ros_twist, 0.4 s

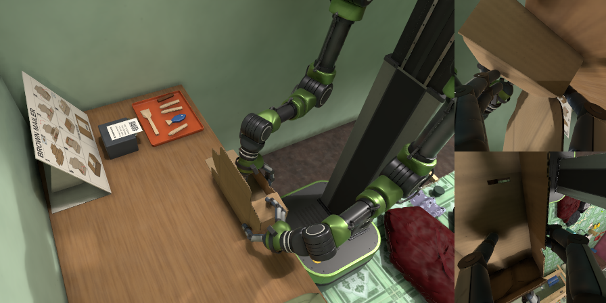R 447 -25 45, -36 26 -90, -93 0 37, 67, tips 0 -63 148, 12 20 147, -12 23 146. L 530 87 74, -5 -92 -40, 87 16 -47, 93, tips 0 56 146, 12 -56 146, -12 -53 147. Base. Camera 915 513 1019, -34 -56 -76, -88 46 5

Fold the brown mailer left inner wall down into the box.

right_twist: {linear: {x: 0.000, y: 0.000, z: 0.000}, angular: {x: 0.00, y: 0.00, z: 0.00}}
right_gripper: {position: 0.053}
right_thumb: {thumb_x: 0.000, thumb_y: 0.000, thumb_z: 0.000}
right_index: {index_x: 0.000, index_y: 0.000, index_z: 0.000}
right_middle: {middle_x: 0.000, middle_y: 0.000, middle_z: 0.000}
left_twist: {linear: {x: 0.035, y: 0.016, z: -0.023}, angular: {x: 0.31, y: 0.00, z: 0.54}}
left_gripper: {position: 0.081}
left_thumb: {thumb_x: 0.000, thumb_y: -0.020, thumb_z: 0.001}
left_index: {index_x: 0.000, index_y: 0.014, index_z: 0.002}
left_middle: {middle_x: 0.000, middle_y: 0.013, middle_z: 0.000}
cmd_vel: {linear: {x: 0.000, y: 0.000}, angular: {z: 0.000}}
